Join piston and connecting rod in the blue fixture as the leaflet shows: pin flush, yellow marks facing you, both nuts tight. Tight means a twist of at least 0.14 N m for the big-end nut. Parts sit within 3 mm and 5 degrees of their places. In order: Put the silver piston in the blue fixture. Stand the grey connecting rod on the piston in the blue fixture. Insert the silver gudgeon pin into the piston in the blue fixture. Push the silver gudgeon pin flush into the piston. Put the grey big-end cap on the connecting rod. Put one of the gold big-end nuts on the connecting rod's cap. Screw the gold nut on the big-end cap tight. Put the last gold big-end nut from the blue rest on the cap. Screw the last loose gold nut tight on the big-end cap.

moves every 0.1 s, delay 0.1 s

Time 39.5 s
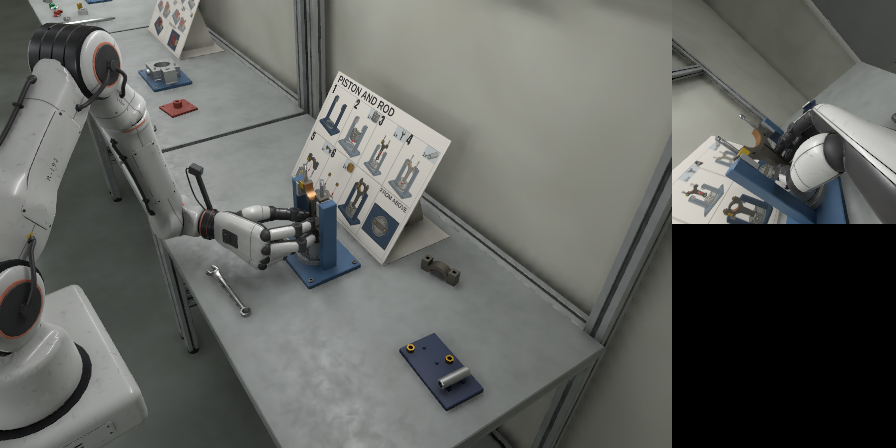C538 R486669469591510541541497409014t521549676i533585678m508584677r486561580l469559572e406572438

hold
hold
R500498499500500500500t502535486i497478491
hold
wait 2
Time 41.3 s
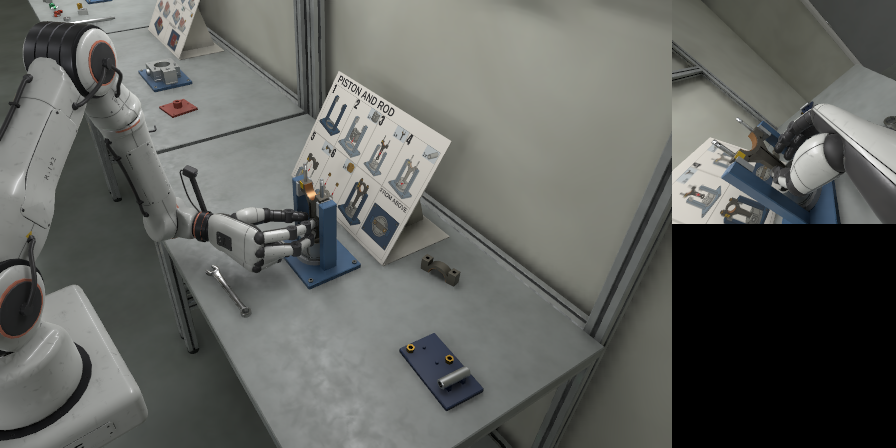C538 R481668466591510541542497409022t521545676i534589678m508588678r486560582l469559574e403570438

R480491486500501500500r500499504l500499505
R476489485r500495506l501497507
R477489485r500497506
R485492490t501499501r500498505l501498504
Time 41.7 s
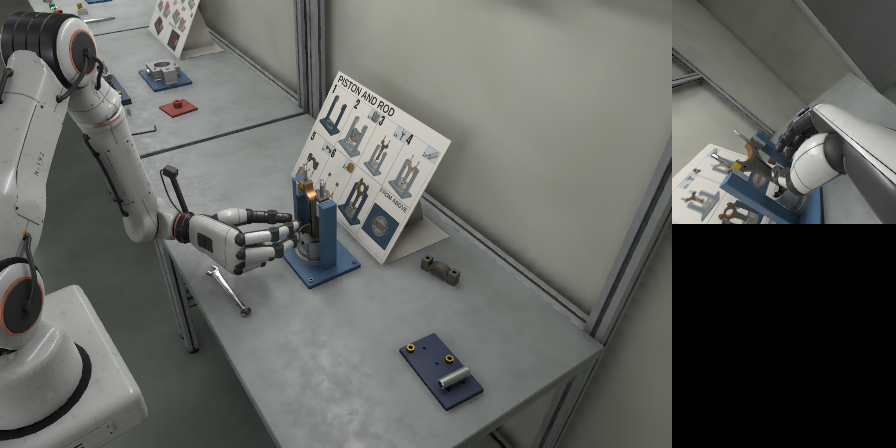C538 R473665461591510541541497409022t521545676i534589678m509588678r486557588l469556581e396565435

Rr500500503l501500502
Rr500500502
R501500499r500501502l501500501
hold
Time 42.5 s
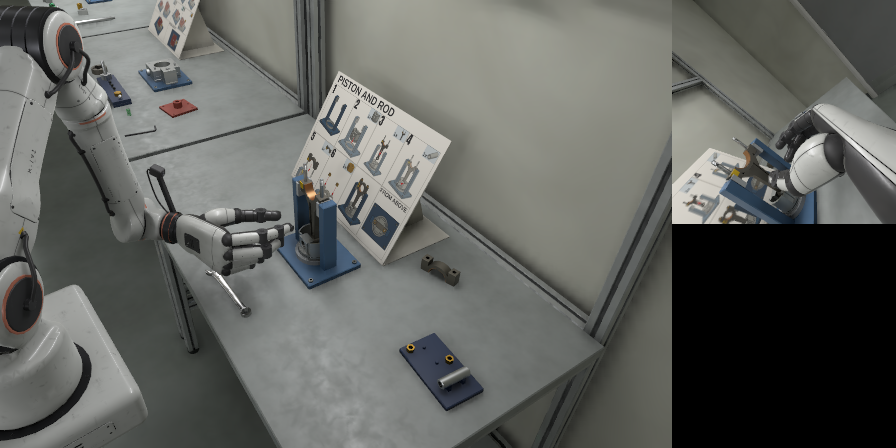C538 R470664459591510540541497409050t521521680i531617682m507568655r486557593l470555585e396564435

Rt500463495i492532494m501494457
Rt500480496i494516496m501499479
Rm501499492
Rm501501494
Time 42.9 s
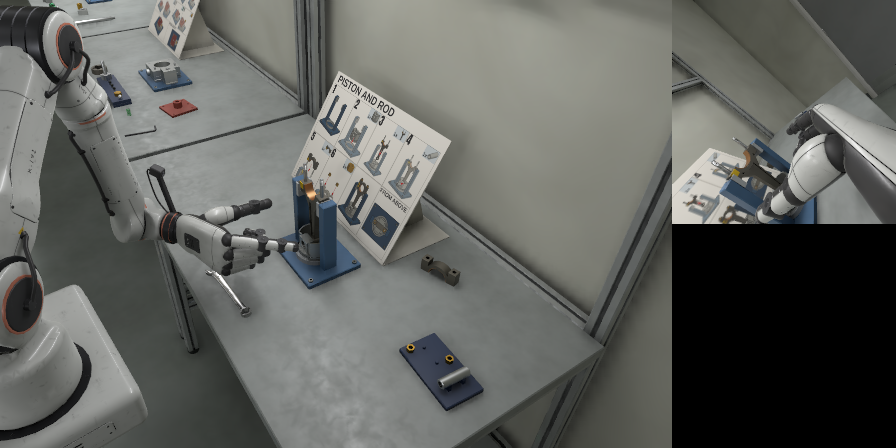C538 R470664459591510540541497409098t521485675i522648676m509560610r486557593l470555585e396564435

R501499497t500502501i500498501
R508500489498501503500t500507501i500493501m500501498
R516502478495502506500t500512501i500488501
R523503468493503509500t500513501i500488500
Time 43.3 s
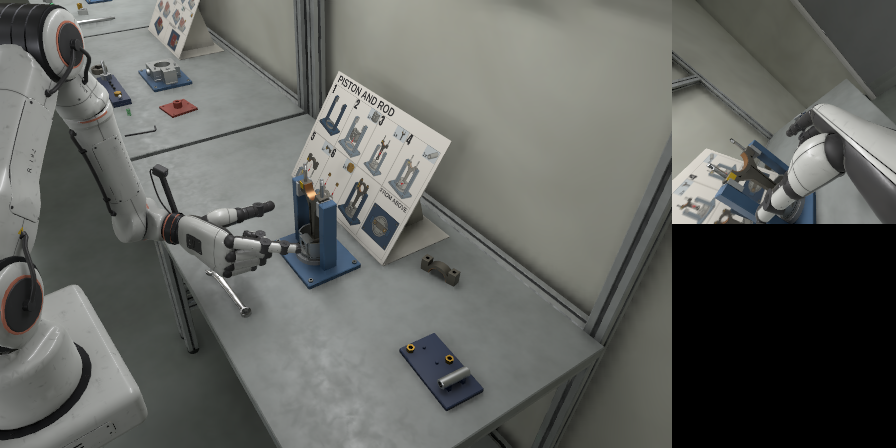C538 R474664454591515539540495408088t521491676i521639678m509562606r486557593l470555585e398562432

R528502463492503510500i500488500
R532502460492503512500i500487500
R532502461491503513500i500487500
R534501461491502514500t500502498i500487500
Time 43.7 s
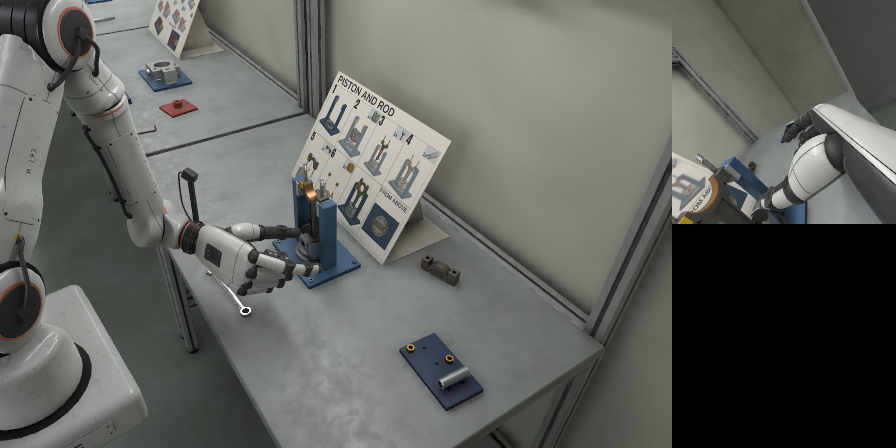C538 R487667438588535532538490408070t521500677i522621678m509562606r486557593l470555585e408553421

R535501462491502514500t500508499i500488500
R536501463492501515500t500511500i500488500
R538501464492501515500t500512500i500488500
R539501465493501515500t500512500i500488500
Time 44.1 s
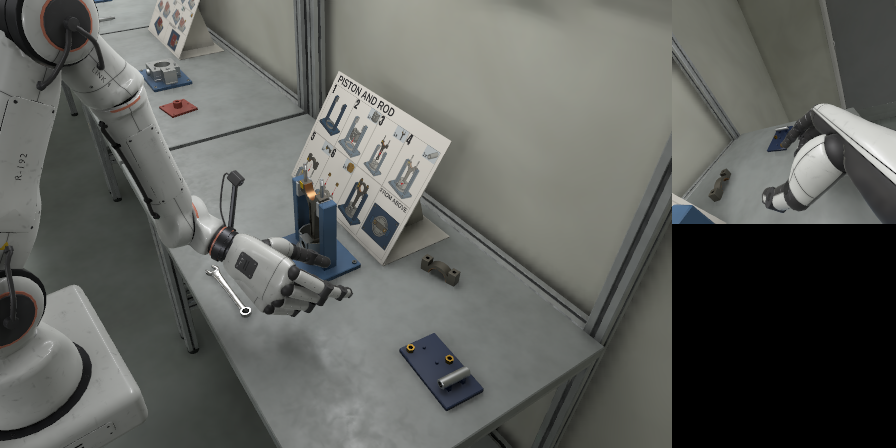C538 R505670420576559525540487409047t521514677i522604678m509562606r486557593l470555585e416545404

R540502466494500515500t500511500i500488500
R541503466495500515500t500511500i500488500
R541503467496500514500t500511500i500495500
R541504467497500514500t500512500i500496500
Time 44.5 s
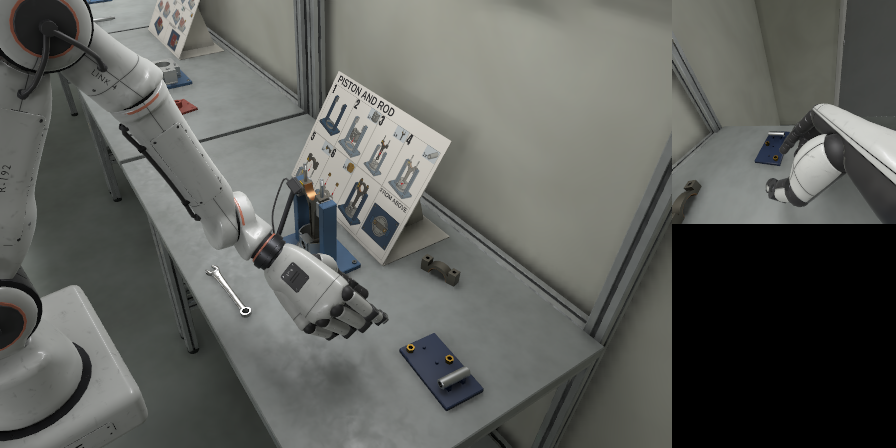C538 R520672408563575522543490410029t521526677i522592678m509562606r486557593l470555585e422541390

R540505467497500513500t500512500
R540506468497500513500t500512500
R540507469498500512500t500503499i500496499
R536507472498500510500t501512497i502486496m500500497r500501497l500501497
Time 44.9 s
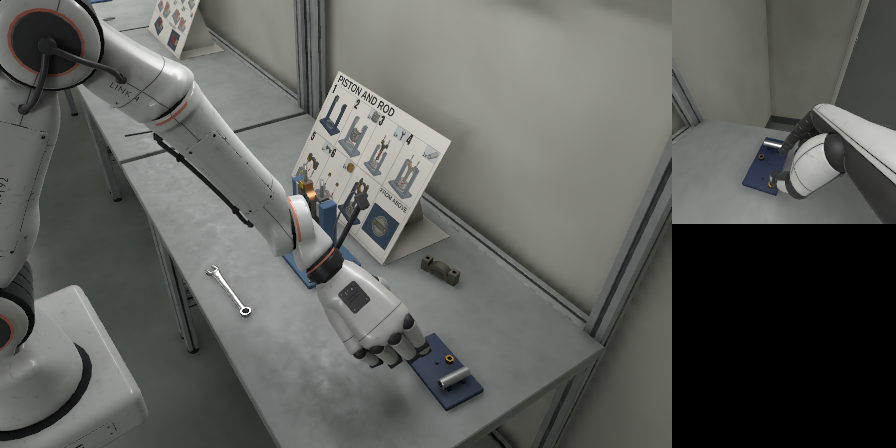C538 R537677394546586520546496411015t521539676i522590678m509562606r486557593l470555585e430543383

R530506475499500508500t500503500i499500500m499500500r500500501l500501500
R522504482499500506500t500506499i500496499m500500499r500500499l500500499
R516502487499500504500t499495502i498508502m500500502r500500502l500499501
R509500493499501502500t500498501i499505501m500500501
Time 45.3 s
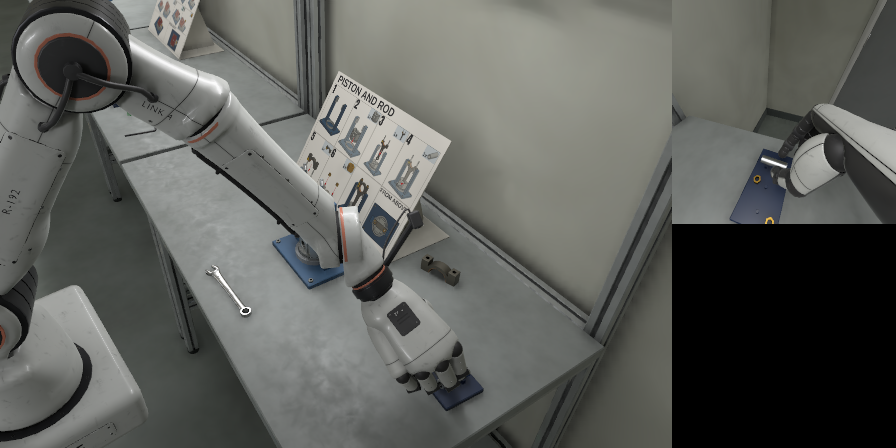C538 R547679386537591519547500412007t521545676i522584677m509562605r486557593l469556584e437547380

hold
hold
R499499500
hold
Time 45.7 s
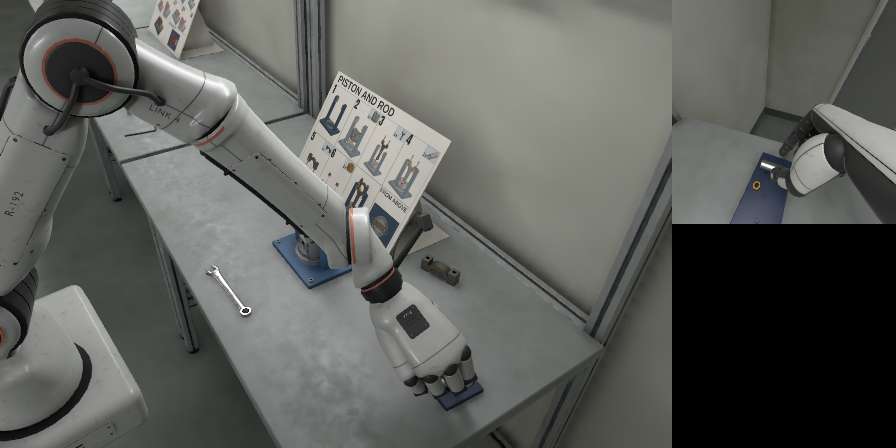C538 R548679385537591518546500411012t521542677i522589678m509562606r486557594l469555584e437547380

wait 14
R499499501
R498499501
hold
hold
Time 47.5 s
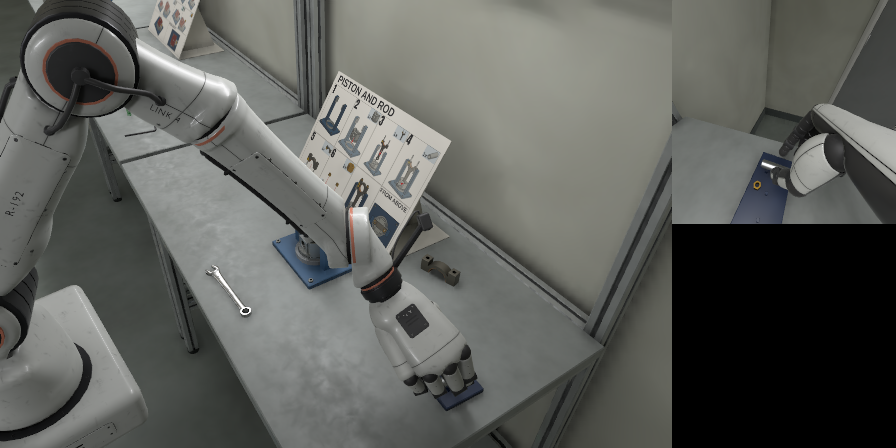C538 R548679385537591518546499411012t521542677i522589678m509562606r486557594l469555584e437547380

hold
R500505502500498500500
R500510504501497499500
R500511503
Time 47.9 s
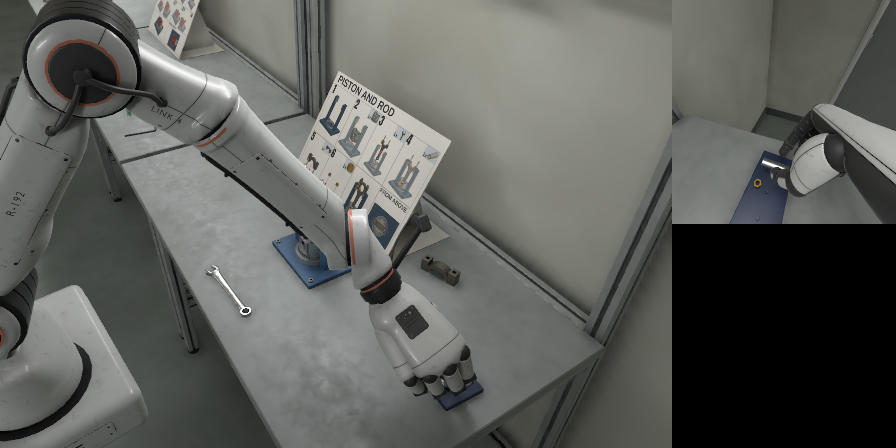C538 R548682386537591520548500412012t521542677i522589678m509562606r486557594l469555584e439548380

R499509501
R499508500
R499507500
hold
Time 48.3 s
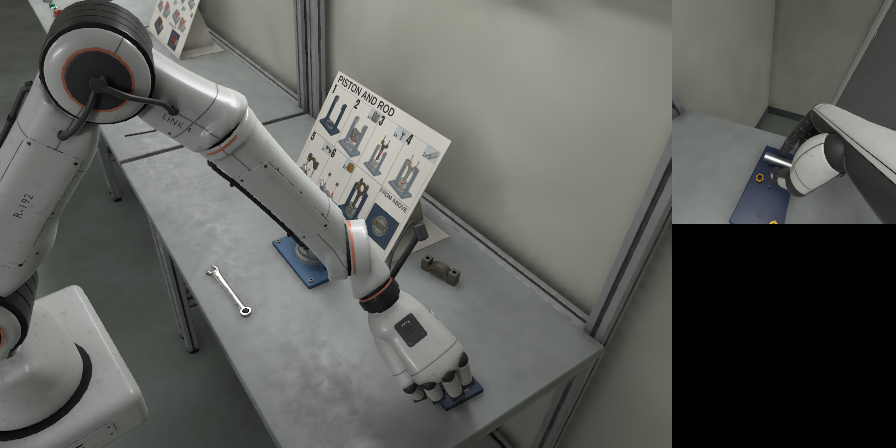C538 R548686387537591520548500412012t521542677i522589678m509562606r486557594l469555584e441550381

hold
hold
R499499499
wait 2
Rt500506500i501496500
hold
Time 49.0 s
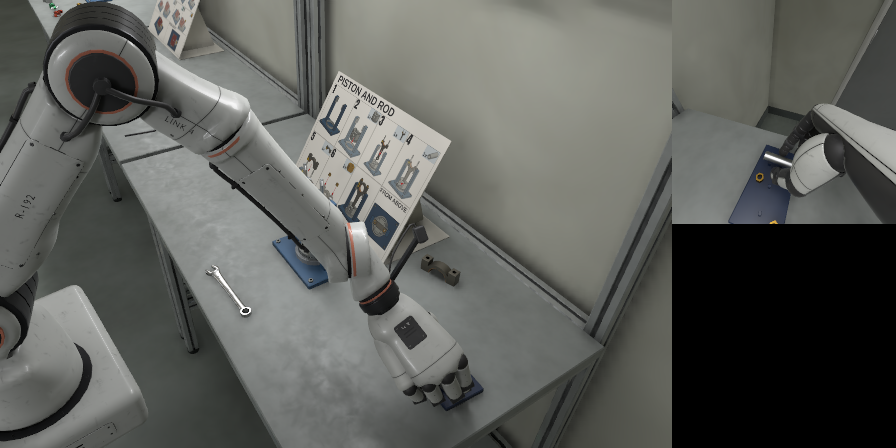C538 R548686387537591520548500412008t522545677i522587678m509562606r486557594l469555584e441550381

Rt500505500i500496500
Rt500504500i500501500
Rt500504500
Rt500500499i500498500
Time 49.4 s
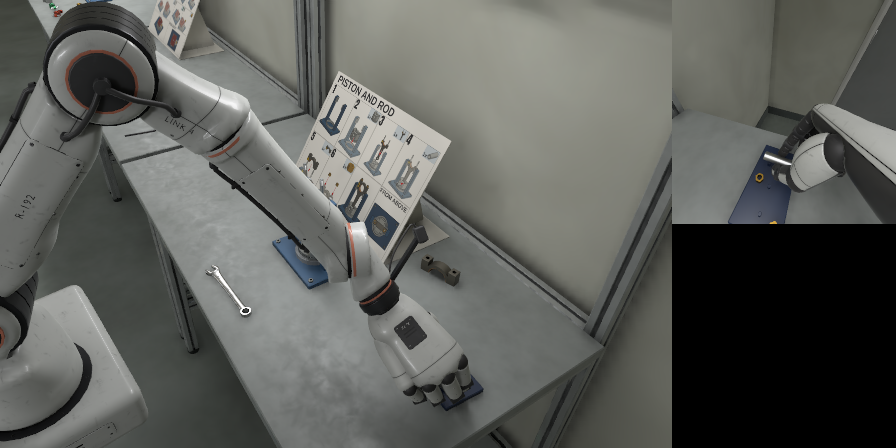C538 R548686387537591520548500412003t522550677i523587678m509562606r486557594l469555584e441550381

Rt501514495i502484495m500500497r500500498l501501499
Rt503528489i505470488m500499495r500500496l501501496
Rt504538483i507462482r500500496
Rt504537484m500500495r500500496l501501496
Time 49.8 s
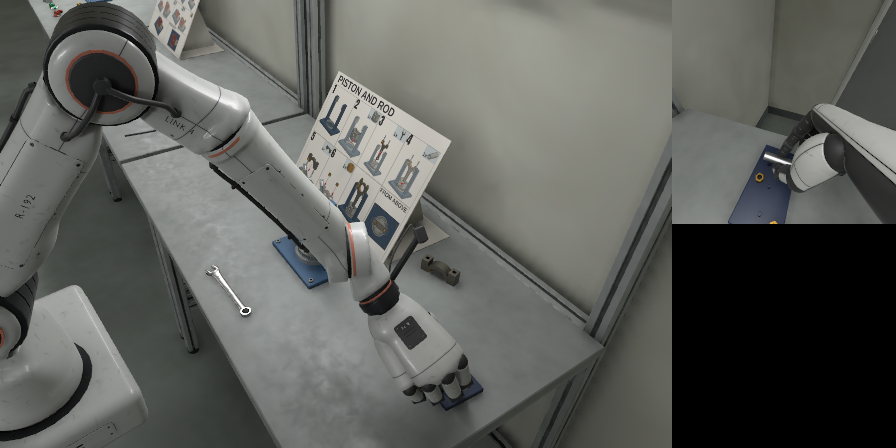C538 R548686387537591520548500412000t522552675i523583677m509561602r486557590l470556581e441550381

Ri506464483m500500495r500500496l501501497
Rr500500496l501501497
Rm500500496r500501496l500501497
Rm500500496r500501496l500501497
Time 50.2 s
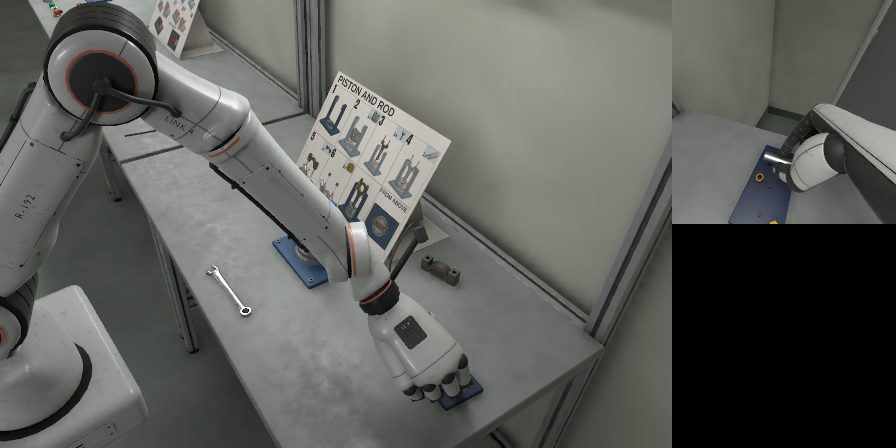C538 R548686387537591520548500412000t522552675i522583677m509562596r486558585l470557577e441550381

hold
Rm500500496r499501496l500501497
hold
R499495500t505535485m500501497r499502498l500501498
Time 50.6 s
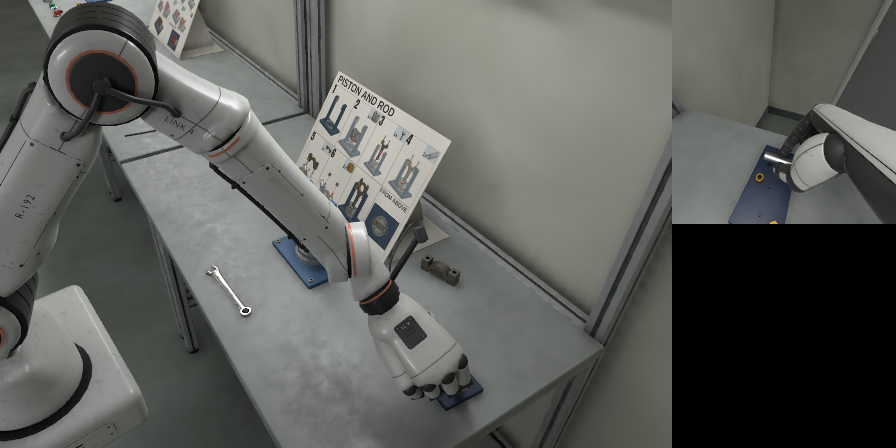C538 R548686387537591520548500412000t522552675i522583677m509562591r486559581l469559573e441550381

R499487500
R499480500m500502498r500502499
R498475500
R492474504500499499500
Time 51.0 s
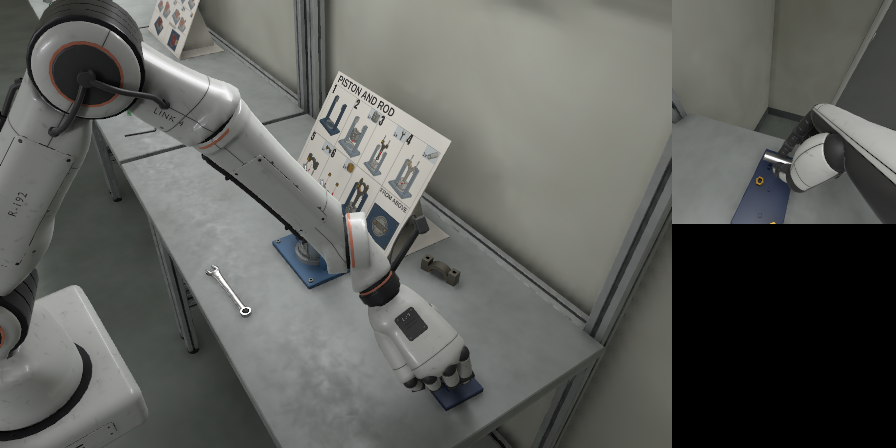C538 R548679387537591520548500412000t522552675i522583677m509564589r486561580l469559572e437547380

R481473511
R470479518501499499500
R462489524501498499500
R457499526
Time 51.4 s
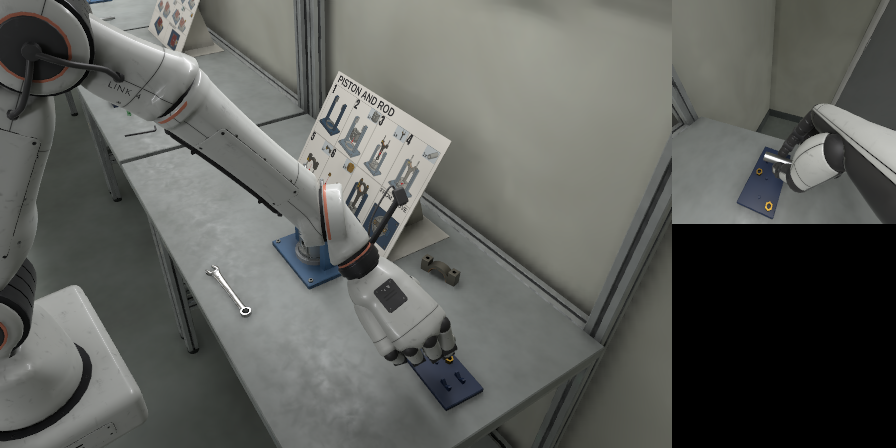C538 R534670396539590521550499413000t522552675i522583677m509564589r486561580l469559572e425540380

R458504528500499500500
R459507529
R459509530
R461509532501498501500
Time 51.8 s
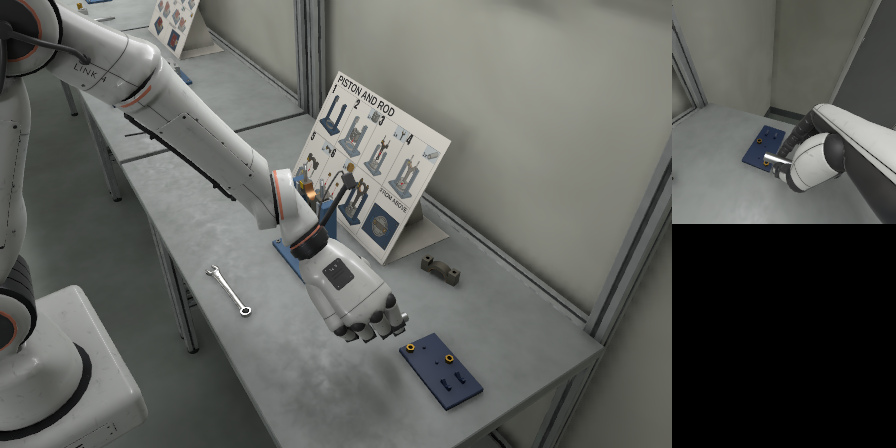C538 R518673407539589521550498413000t522552675i522583677m509564589r486561580l469559572e417538384

R462509534
R463509534
R463509535
R465508537500499502500
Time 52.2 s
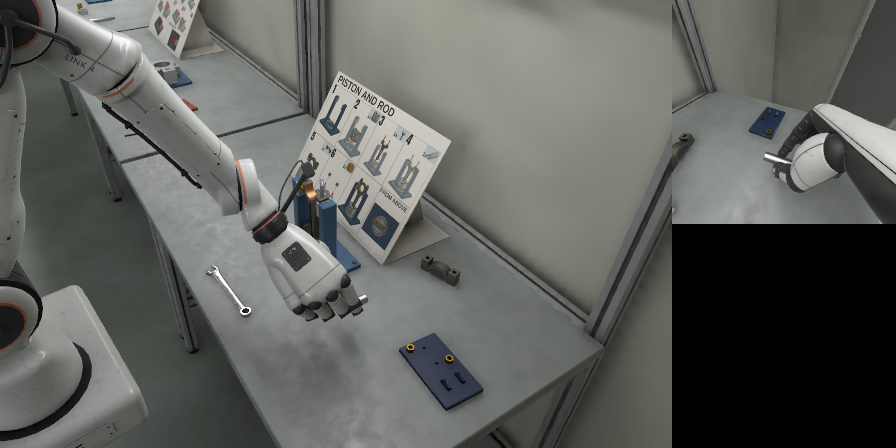C538 R500677424539589522551498414000t522552675i522583677m509564589r486561580l469559572e413538390

R467507538
R467506539
R468506539
R469505540501498502500
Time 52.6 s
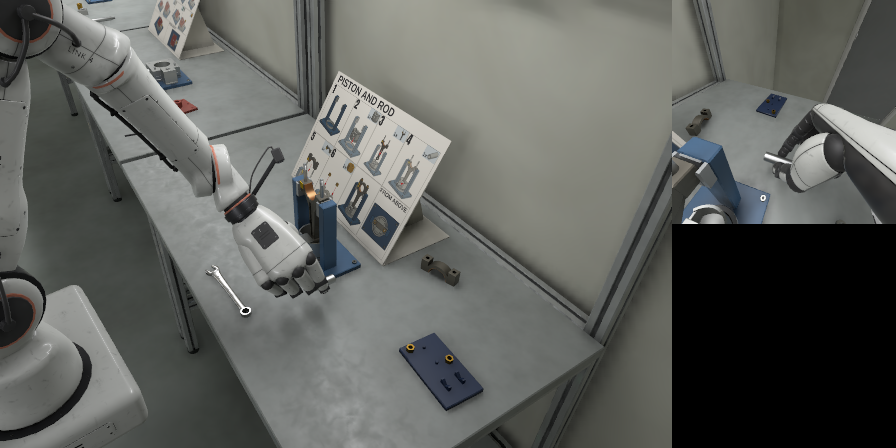C538 R487679438539590521551498414000t522552675i522583677m509564589r486561580l469559572e410540399

R471504541
R474503538500499502500
R477502534
R482501527
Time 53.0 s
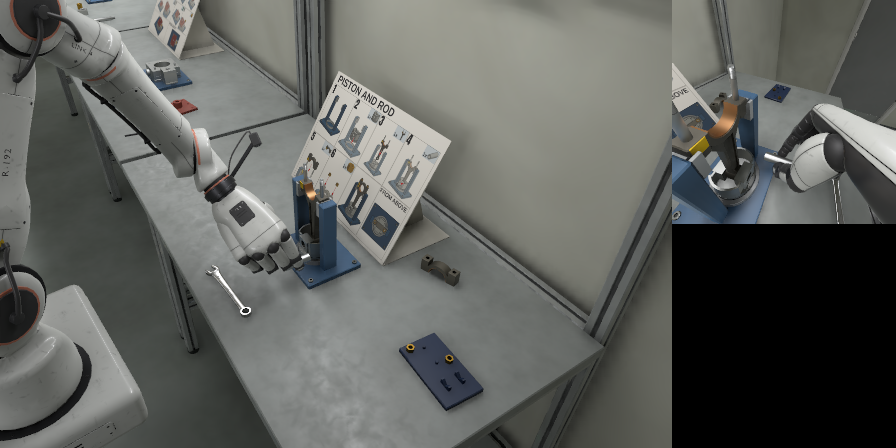C538 R474680456537590521552498415000t522552675i522583677m509564589r486561580l469559572e406544408

R487501520501499501500
R493500512
R497500504
hold
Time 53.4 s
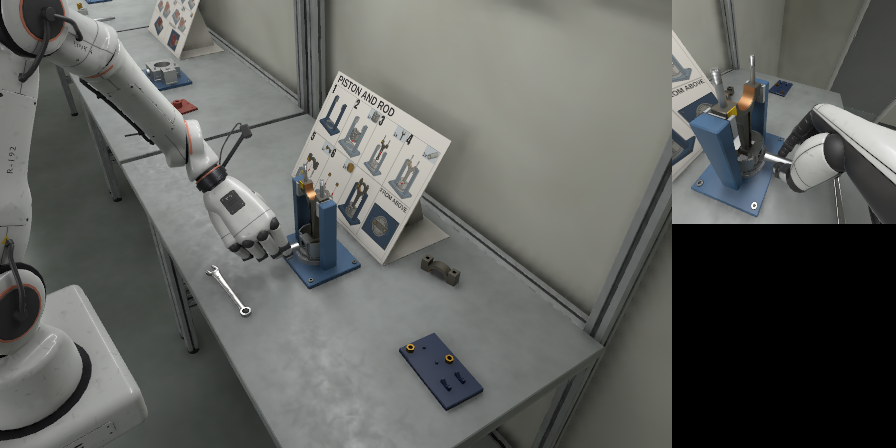C538 R472681461537591521553499415000t522552675i522583677m509564589r486561580l469559572e405545411

hold
hold
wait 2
R501499498
hold
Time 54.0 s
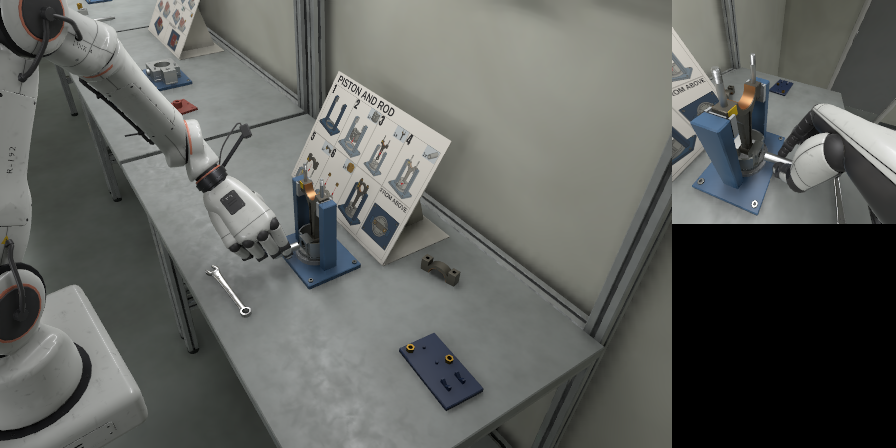C538 R472681461536591522553499415000t522552675i522583677m509564589r486561580l469559572e405545411

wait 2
R501499499
R503499499500500501500
R504498499
R504498500500501501500
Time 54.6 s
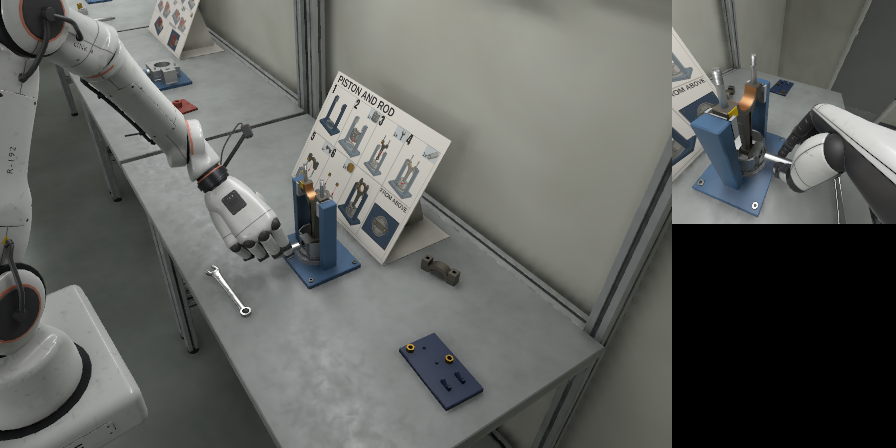C538 R473681461535591522553500415000t522552675i522583677m509564589r486561580l469559572e406545410

R504499500
R504499501
R504499501
R504499501
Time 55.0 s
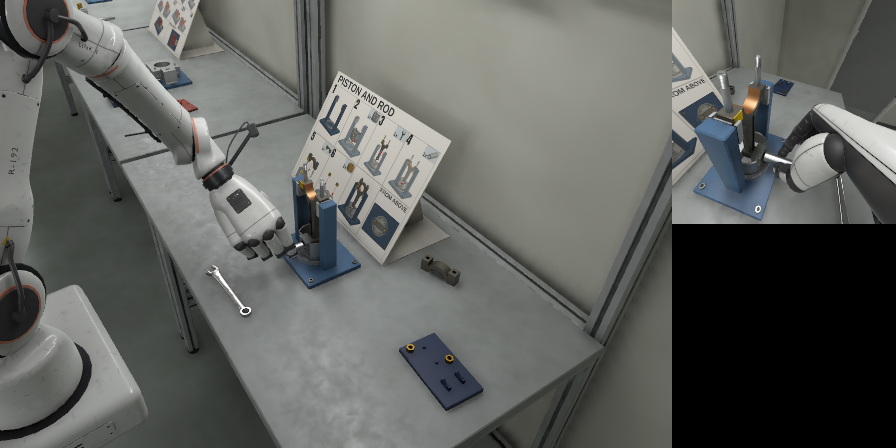C538 R475681462535591521552500415000t522552675i522583677m509564589r486561580l469559572e407546411

R504499501
R504498502
R504499501
R504499501
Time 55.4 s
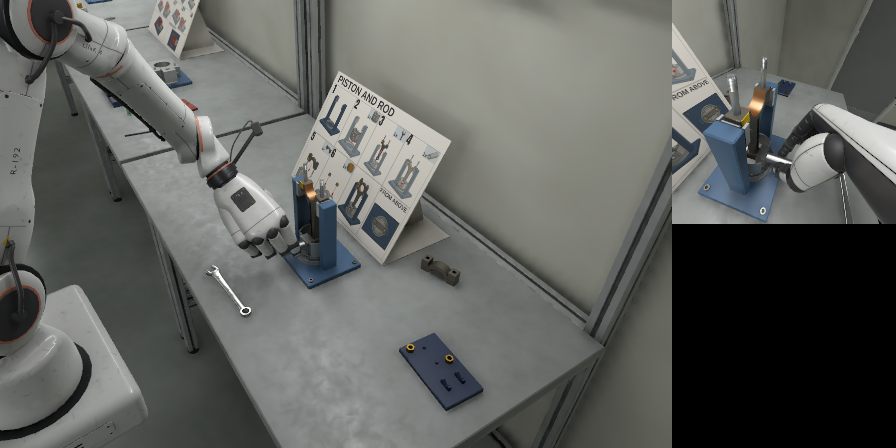C538 R476681463535591521552500415000t521552675i522583677m509564589r486561580l469559572e407546412

R504499501501500500500
R504499501
R504499501
R504498501
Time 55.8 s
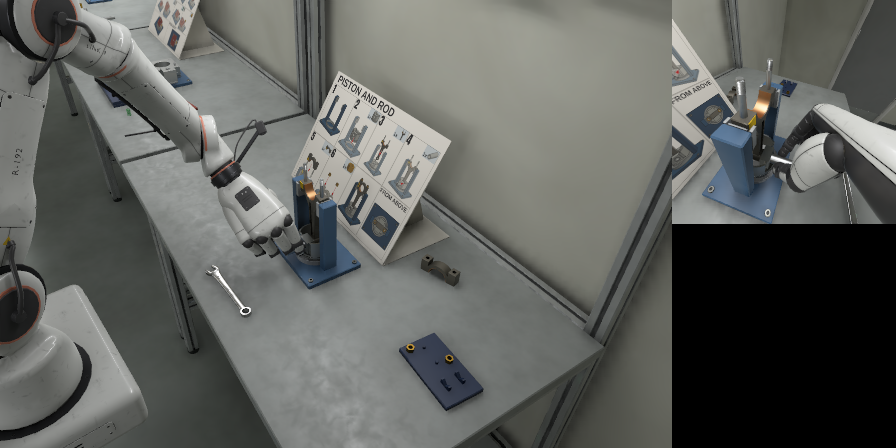C538 R478681464535591522552501415000t521552675i522583677m509564589r486561580l469559572e408547412

hold
R501499500
hold
hold
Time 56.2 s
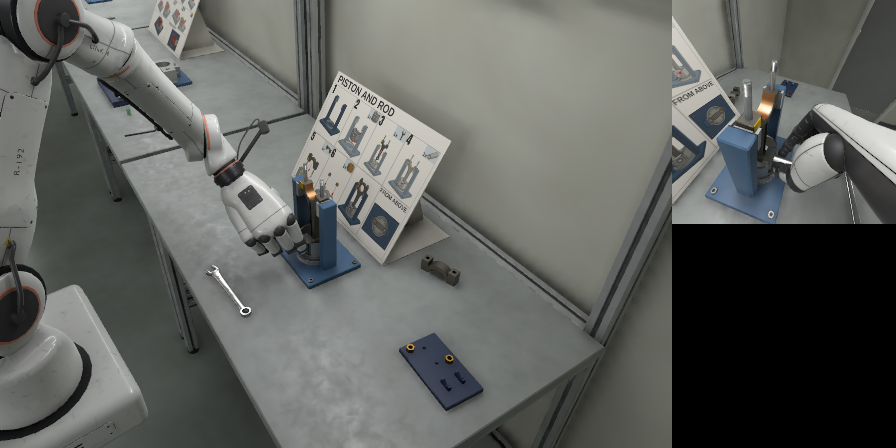C538 R479681465535591522552500415000t521552675i522583677m509564589r486561580l469559572e409547412

hold
Rt502518494i503481493
Rt499500500i500499500
Rt500499500i500501500
Rt500499500i500501500
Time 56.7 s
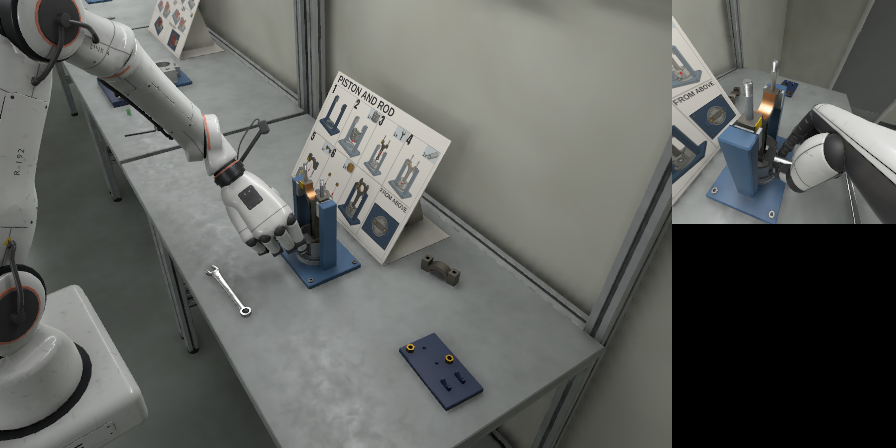C538 R479681465535591522552501415003t521550676i522585678m509564589r486561580l469559572e409547412

Rt501499499i500501499
Rt501498500i500502500
Ri500502500
hold
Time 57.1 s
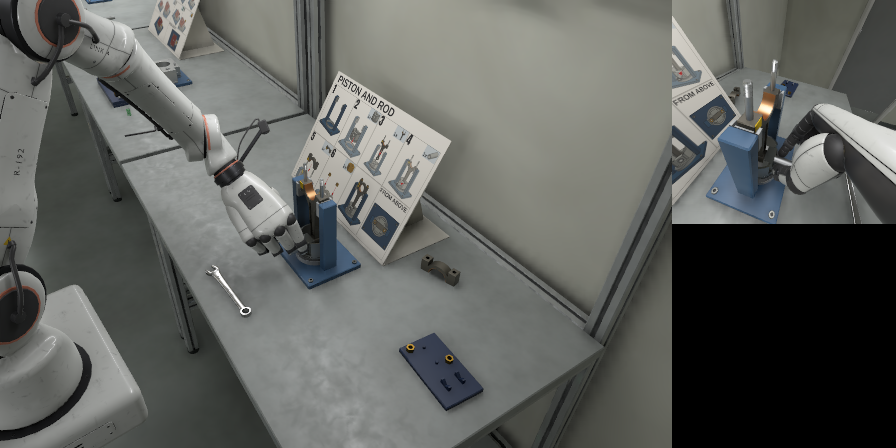C538 R479681465535591522552501415006t522548676i522587678m509564589r486561580l469559572e409547412

R497499497t500497500m500497505r500499502l501498505
R492500494i499501500m500499505r500497509l500498504
R488500491t499497500m500499510r500498506l501497508
R487500490t500498501m500500507l500499505
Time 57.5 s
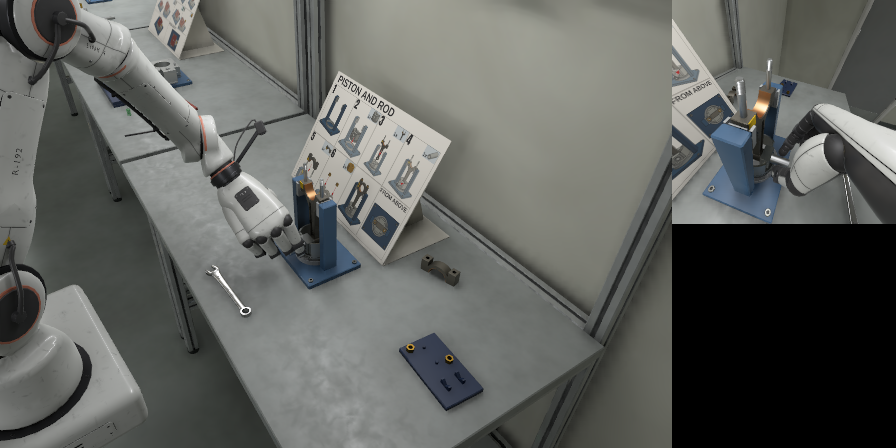C538 R476681463535591522552501415009t521545676i522589678m509562595r486558587l469557578e407546411

R487500490m500500504r500500503l500500504
R487500491m499500503l500500502
R490500493m499500503r500500503l501500502
R495500496m500500503r500500503l501500502
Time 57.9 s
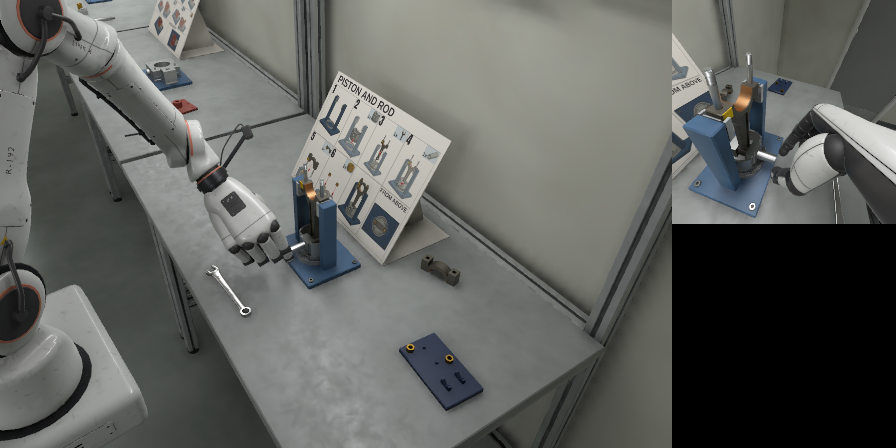C538 R471681459535591522552501415010t521544677i522589678m509562601r486558590l469556582e405544409

Rm500500503r500500503l501500502
Rm500500503
Rm500500503r500499502l500499501
Rt500506500i500496501
hold
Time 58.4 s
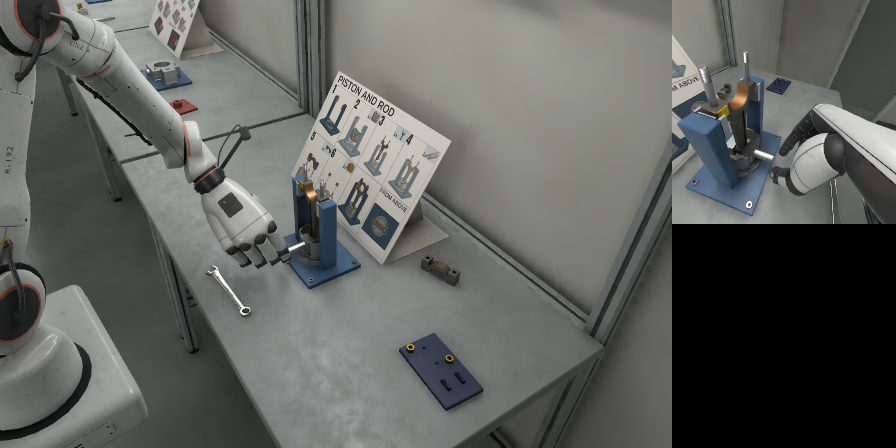C538 R470681459535591522552501415008t521545677i522588678m509561605r486557593l469555585e405544409

Rt500505500i501495500
Rt500505500i501493500
Rt500505500i501493500
Rt500505500i501493500
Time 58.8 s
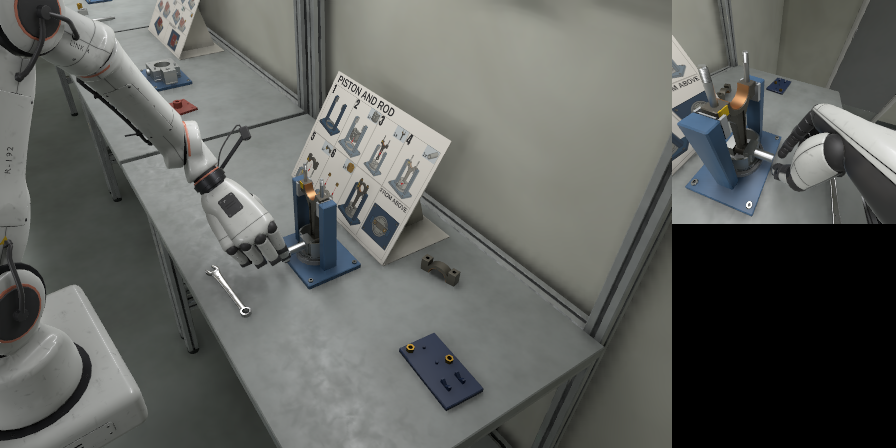C538 R470681459535591522552501415000t522552677i523580679m509562605r486557594l469555585e405544409

Rt500505500i501493500
Rt500505500
R501499500t500501499i500497499
R503499501t500506498i501493498m500500498r500500499l501500499
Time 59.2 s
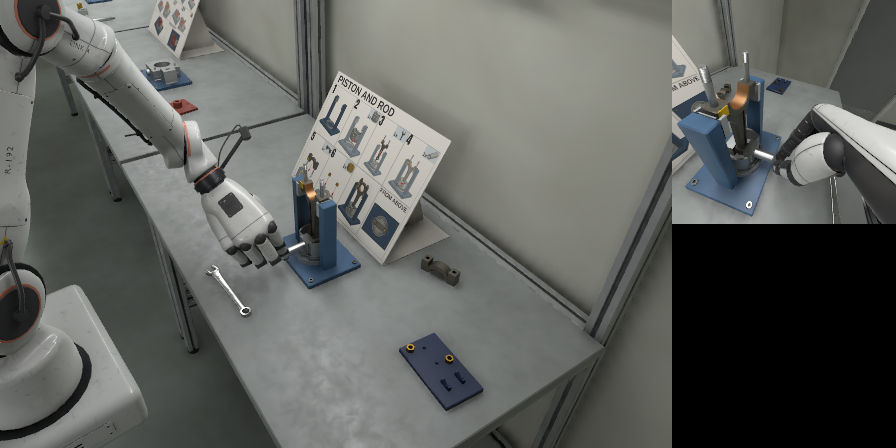C538 R471681459535591522552501415000t522556677i523575679m509562605r486557594l469555585e405544409

R505499501t501510497i502489497m500500495r500500496l501501496
R505499501t501514496i502486495r500500496l501501496
R505499502m500500495r500500496l501501496
R505499502t501512496i502489496m500500495r500500496l501501496
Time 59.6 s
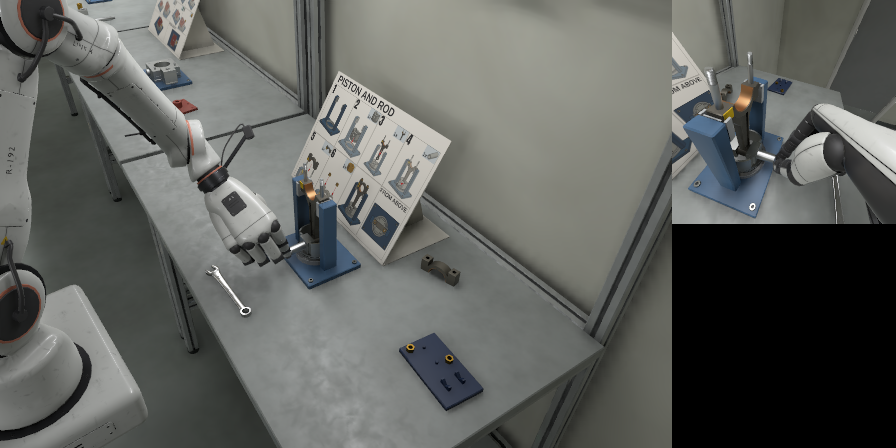C538 R473681461535591522552501415000t521558677i524573678m509562600r486557589l470556580e406545410

R505500502t501513496i502487496m500500496r500500496
R504500502m500500496r500501496l500501497
R504499502m500500496r500501496l500501497
R505498502t501508498i502492498m500501496r499501497l500501497
